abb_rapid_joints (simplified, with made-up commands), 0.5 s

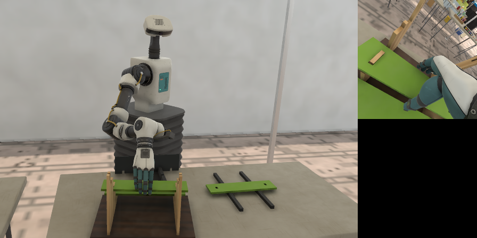R joints 24 46 82 19 -78 41, 494 -596 140, 0 0 -100, 67 -74 0, 92, tips 15 -6 124, 21 101 126, 4 101 125, -13 101 122, -28 100 104. Torso joints 360. Base. Camera 1262 -1477 746, -56 78 -28, 80 60 5
MoveAbsJ [23.7,45.8,82.2,19.3,-78.3,40.7], v10, fine, tool0;
g_MoveTo 92.0;
Set_thumb [15.1,-6.2,124.4];
Set_index [20.8,100.9,125.7];
Set_middle [4.3,100.6,125.4];
Set_ring [-12.6,100.5,121.5];
Set_little [-28.1,100.1,104.4];
Set_torso [359.9];
Set_base [0.0,0.0,0.0];

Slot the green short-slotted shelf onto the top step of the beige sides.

MoveAbsJ [20.7,49.3,94.5,21.4,-87.9,47.8], v150, fine, tool0;
g_MoveTo 89.5;
Set_thumb [15.1,-5.7,124.8];
Set_index [20.8,99.4,125.3];
Set_middle [4.3,99.5,125.4];
Set_ring [-12.6,99.4,121.6];
Set_little [-28.2,99.4,105.0];
Set_base [-0.1,0.0,0.0];
